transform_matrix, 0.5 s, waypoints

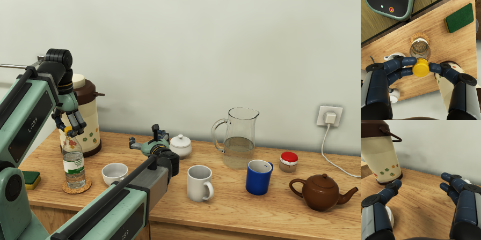R 597 324 147, 35 92 -19, 93 -36 0, 80, tips 0 -49 145, 12 49 146, -12 48 146. L 365 421 205, 0 0 -100, -22 98 0, 22, tips 0 21 129, 12 -15 130, -12 -20 130. Camera -32 -554 779, 59 66 -46, 75 -66 2
right matrix: 0.068 0.933 0.353 0.597 0.176 -0.360 0.916 0.324 0.982 0.000 -0.188 0.147; gripper: 0.080; thumb: 0.000 -0.049 0.145; index: 0.012 0.049 0.146; middle: -0.012 0.048 0.146
left matrix: -0.975 -0.222 -0.005 0.365 -0.222 0.975 0.002 0.421 0.004 0.003 -1.000 0.205; gripper: 0.022; thumb: 0.000 0.021 0.129; index: 0.012 -0.015 0.130; middle: -0.012 -0.020 0.130

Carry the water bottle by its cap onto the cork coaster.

right matrix: 0.068 0.932 0.355 0.597 0.177 -0.361 0.915 0.324 0.982 0.000 -0.190 0.147
left matrix: -0.975 -0.222 -0.005 0.365 -0.222 0.975 0.002 0.421 0.004 0.003 -1.000 0.204; gripper: 0.057; thumb: 0.000 0.036 0.132; index: 0.012 -0.037 0.133; middle: -0.012 -0.037 0.135
